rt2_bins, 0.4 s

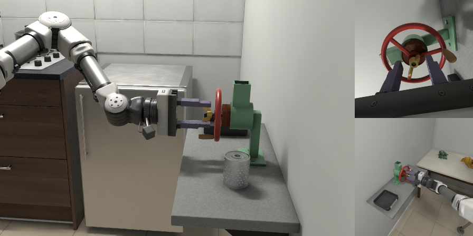R 805 113 115, 100 0 -1, -1 9 -100, 44. Base. Camera 811 -800 421, -8 94 -33, 100 9 1

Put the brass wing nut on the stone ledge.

0 128 128 128 128 128 128 255 128 128 128
